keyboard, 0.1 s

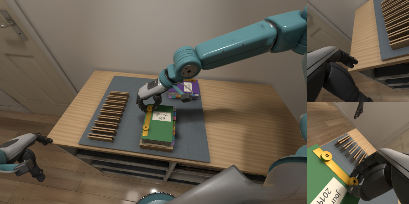R -15 387 289, 0 100 0, -100 0 5, 13, tips 14 33 124, 24 61 125, 7 60 124. L -338 404 109, 3 100 -8, 39 -8 -92, 96, tips 15 12 123, 21 -106 124, 4 -106 125. Base. Head -23 50. Camera 505, 0 77 64, 100 0 0

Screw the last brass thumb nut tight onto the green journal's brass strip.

R> e2 x13
